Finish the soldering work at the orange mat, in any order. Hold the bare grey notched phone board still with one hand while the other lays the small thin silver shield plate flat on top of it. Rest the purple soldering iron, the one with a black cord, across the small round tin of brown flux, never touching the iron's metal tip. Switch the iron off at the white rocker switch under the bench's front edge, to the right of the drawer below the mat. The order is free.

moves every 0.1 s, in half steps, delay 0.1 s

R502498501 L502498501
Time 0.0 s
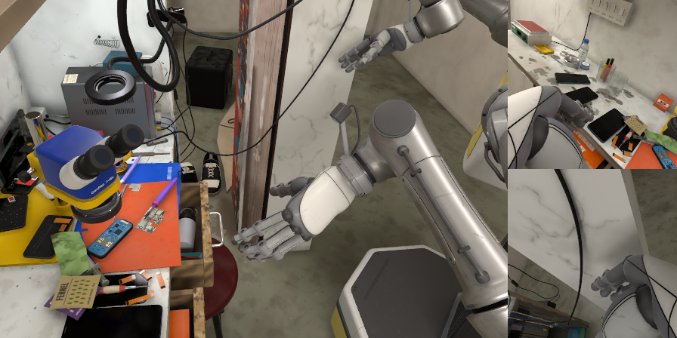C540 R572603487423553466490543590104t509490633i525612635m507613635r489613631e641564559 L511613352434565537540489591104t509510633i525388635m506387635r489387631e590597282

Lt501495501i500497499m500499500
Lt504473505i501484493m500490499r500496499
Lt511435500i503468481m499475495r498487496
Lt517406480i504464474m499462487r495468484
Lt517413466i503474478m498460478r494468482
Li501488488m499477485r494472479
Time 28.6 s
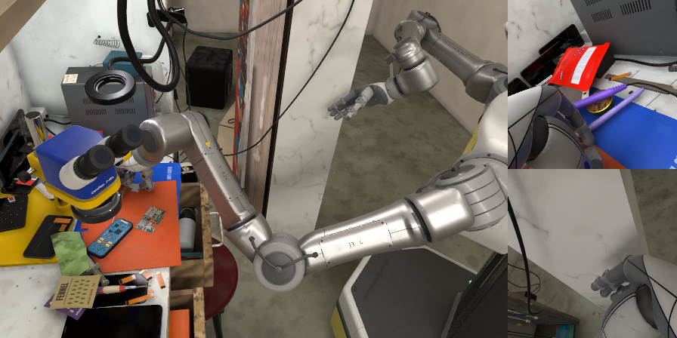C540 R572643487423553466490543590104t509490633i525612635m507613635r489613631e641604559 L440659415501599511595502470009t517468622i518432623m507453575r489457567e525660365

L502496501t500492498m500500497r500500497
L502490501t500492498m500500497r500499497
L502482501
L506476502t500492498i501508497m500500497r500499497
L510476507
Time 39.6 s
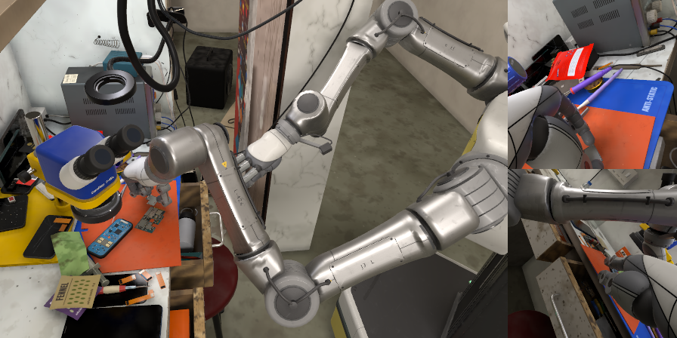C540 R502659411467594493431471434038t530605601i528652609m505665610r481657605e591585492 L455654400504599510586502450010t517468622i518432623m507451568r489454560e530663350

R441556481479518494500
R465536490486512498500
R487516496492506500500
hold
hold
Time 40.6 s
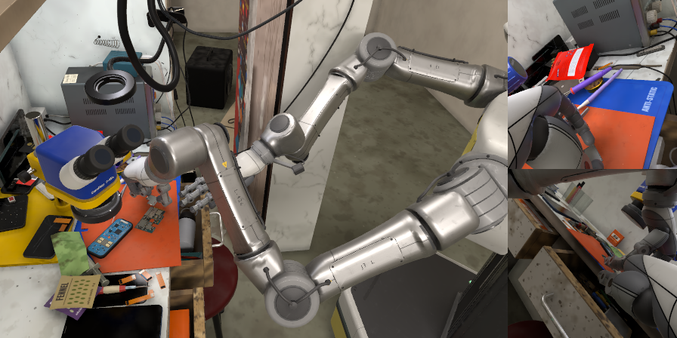C540 R494668408469594485424466444038t530605601i528652609m505665610r481657605e587604492 L455654400504599510586502450010t517468622i518432623m507451568r489454560e530663349

Re498562516
Re500568515 Le499502502
R498498501501500502500 L503498497
R491498504503500503500 L505498491500502500500
R481498507507498506500 L504500485500504500500
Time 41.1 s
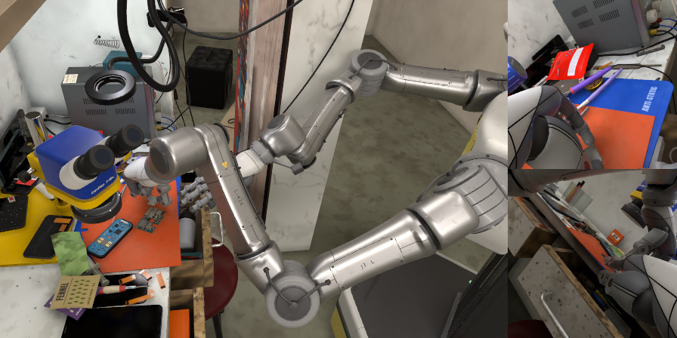C540 R492668409469594486424466444038t530605601i528652609m505665610r481657605e587615495 L455654399504599510586502449010t517468622i518432623m507451568r489454560e530663349

R476498510507498506500 L505500481500506500500
R474500509507498506500 L506502479500508500500t502491497i501506498
R474500505507498506500 L506502479500508500500
R473504499505498505500 L504502478500508500500
R476504491 L504500478498508499500
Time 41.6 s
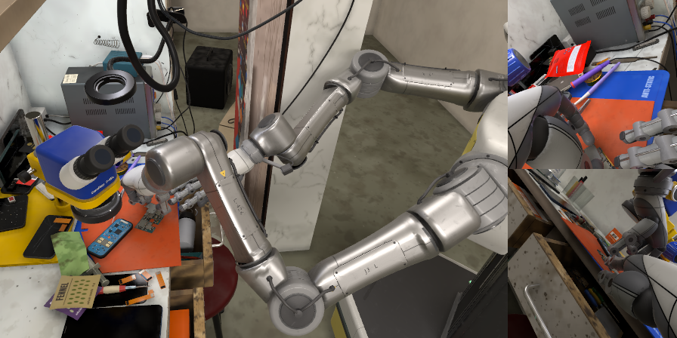C540 R485668410465593491427466440038t530605601i528652609m505665610r481657605e586614489 L455655393505599510582502443010t517467622i518431624m507451568r489454560e532663345

R480504490 L505500483498506499500
R486504492 L504500487500504500500
R493506496 L503500490500504500500
R501510498 L503498497
R504512501
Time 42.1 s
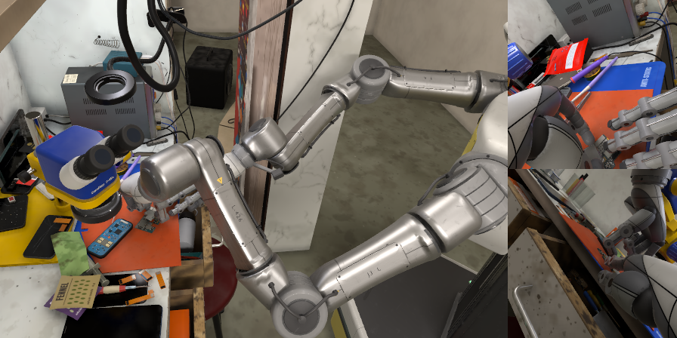C540 R481671409464593491428466440038t530605601i528652609m505665610r481657605e585615483 L456656390506599509580501440010t517467622i518431624m507451568r489454560e533663343

R504512501
R502510501i501502496
Ri501502497
Ri501501497
Ri501501497
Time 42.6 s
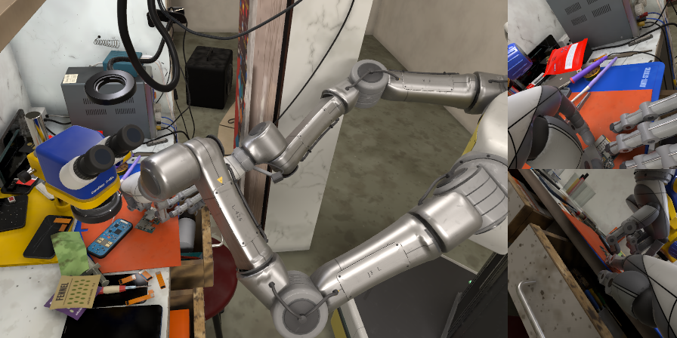C540 R481672409463592490428465440039t530605601i528655605m505666610r481657605e585618483 L456656390505599509580501440010t517467622i518431624m507451568r489454560e533663343

Ri501501497
Ri501501497 L502500501500498500500t501493498i501508497
Ri501501496 L501502502500496500500
Rm500499501 L501506502
Ri501501496 L502506501
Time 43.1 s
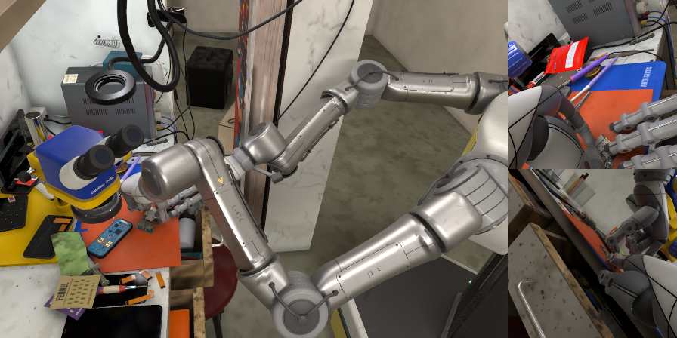C540 R480673409463592490428465440040t530605601i529656603m505667609r481657605e585618483 L456657391506599509581501441010t517467622i518431624m507451568r489454560e533663343

Rm500498502 L502504499
Ri500500501 L502502501
Ri500500502m500498503 L502502501
Li501507497
Ri499498503m500497504 Lt501497499i501503499
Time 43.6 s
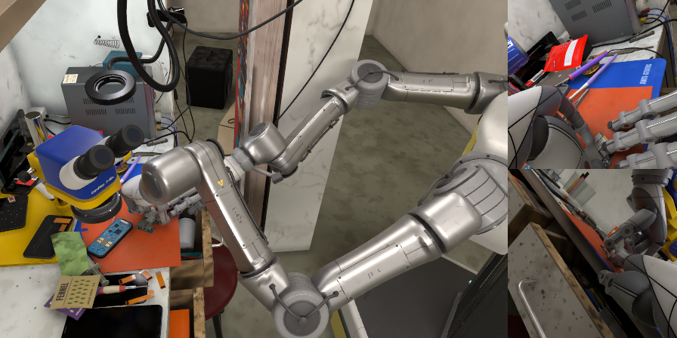C540 R481673409463593491428465440041t530605601i529657602m504667609r481657605e585618483 L456658391505599509581501441010t517467622i518431624m507451568r489454560e533664343

Lt500501500i500499500
Rm501498503
Rm501498503
Rm501497503 Lt500502500i500498500
Ri500499502m501495506 Lt499503500i499497500
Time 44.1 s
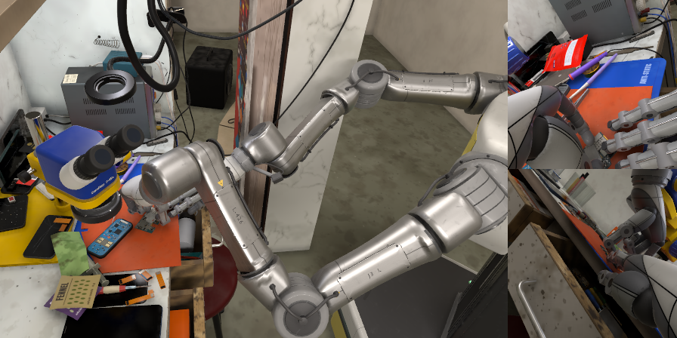C540 R481673409463593490428465440040t530605601i529655604m505667610r481657605e585618483 L456658391505599509581501441011t517468622i518430624m507451568r489454560e533664343

Rm501495505 Lt499503500i499496500
Rm501497503
Ri500499501m501493506
Rm501498501 L502500501t500501500i500499500m500501503r500501503
Ri500501499m501499500 L502498501m500501505r500502505
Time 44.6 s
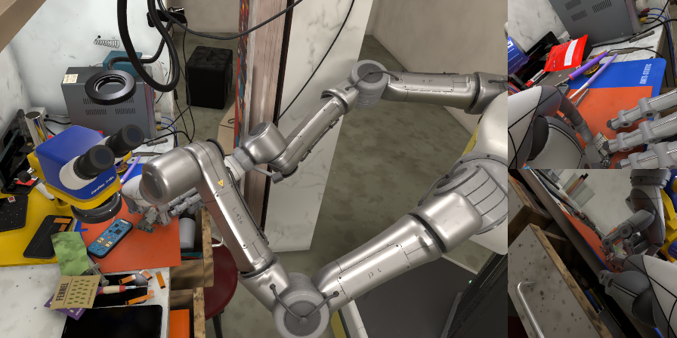C540 R480672409463592490428465440038t530605601i529655605m505664612r481657605e585618483 L456658391505599509581501441016t516471622i517427624m507451568r489454561e533664343

R506504502503500497500i500500499m501499499 Lm500501505
L502494501
R504502499i500500499m501494503 L504490501
R504500499i500499501m500497501 L513480499501500504500m500500502r500500501
Rm500496503 L524470496502500507500m500501504r500501504
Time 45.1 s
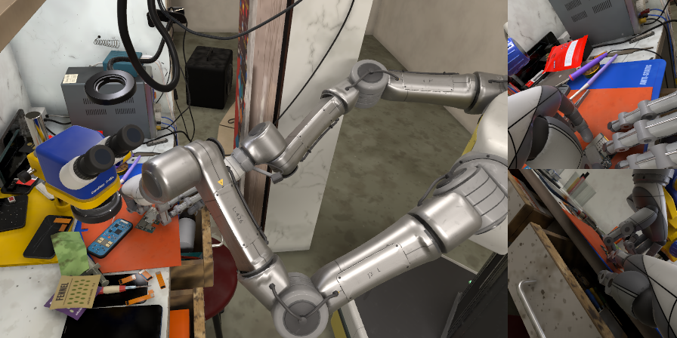C540 R480673409464593491428466440039t530605601i529656603m505665608r481657605e585617483 L457656390504599510581503441016t516472622i517426624m507453574r489456566e533664343

Ri500499502m500498502 L546464492501500513500m500501505r500501505
L570466489501498517500m500500504e538516448
R506496502i500498503m501498503 L579472477503498518500i500501500m500500503r500500502e548518435
R504490499 L579476464502500515500r500500501
R506482502i501498502 L573480454501502511500r500500501e551512438
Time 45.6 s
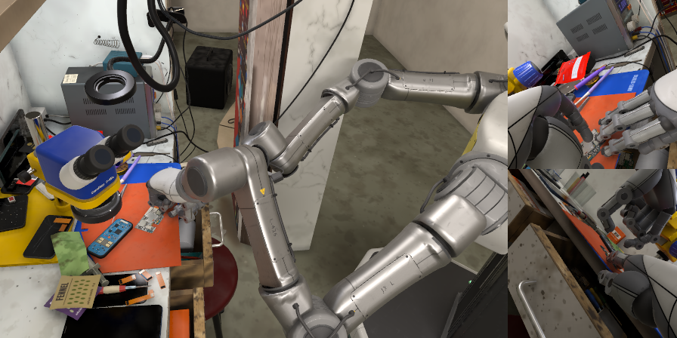C540 R481672409464593491428466440039t530605601i528655605m505664609r481657605e585616483 L472649385490599511581515443016t516472622i517427624m507453579r489457570e543669330

R508472502m501498503 L569482447502500509500e558504429
R515464506i500501499m500499503 L560484450502500507500e551506446
R521462508m499500502 L546488463501500504500
R524462511m499502499 L526492480499500502500
R524462511m499502497 L510496493
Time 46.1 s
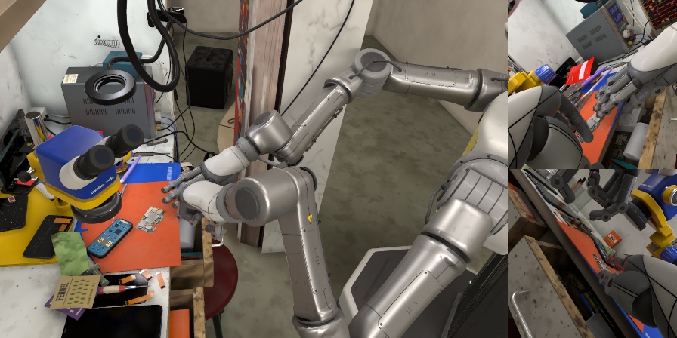C540 R484664410464593491428466440038t530605601i529655605m505664612r481657605e586610488 L484646374483598512579521443015t516472622i517427624m507453579r489457571e553670319

R523468508
R519474505
R511484505
Rm500501500
R504498501 L502498499
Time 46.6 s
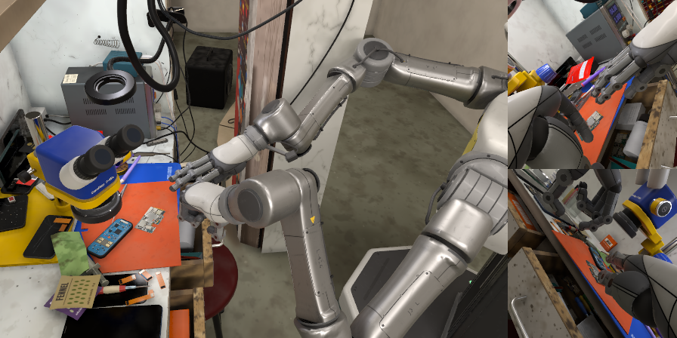C540 R487658411464593491428466440039t530605601i529655605m504666610r481657605e587606492 L485646374483598512580521443015t516472622i517427624m507453579r489457571e553670319

hold
hold
hold
hold
hold
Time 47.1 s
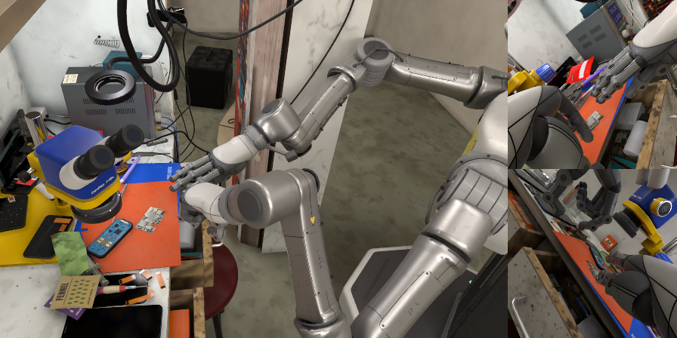C540 R488658411464593491428466440039t530605601i529655605m504666610r481657605e587606492 L485646374483598512580520443015t516472622i517427624m507453579r489457571e553670318

hold
hold
hold
hold
hold
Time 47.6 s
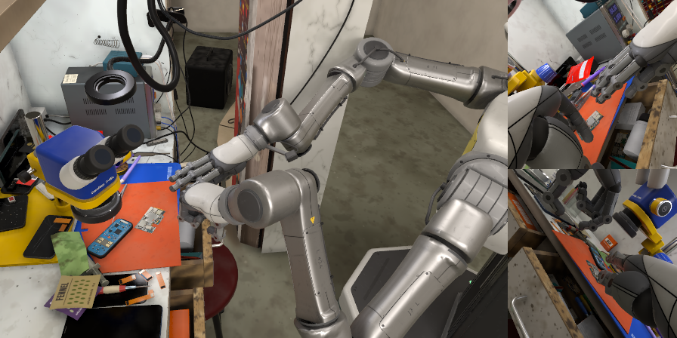C540 R487658412464593491428466440039t530605601i529655605m504666610r481657605e587606492 L485646374483598512580521443015t516472622i517427624m507453579r489457571e553670318

hold
hold
hold
hold
hold
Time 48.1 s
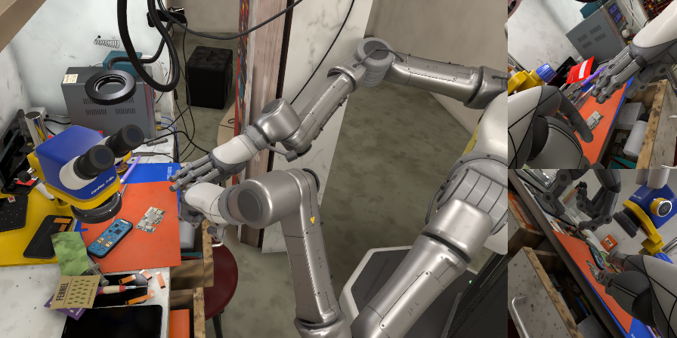C540 R487658412464593491428466440039t530605601i529655605m504666610r481657605e587606492 L485646374483598512580521443015t516472622i517427624m507453579r489457571e553670318

done
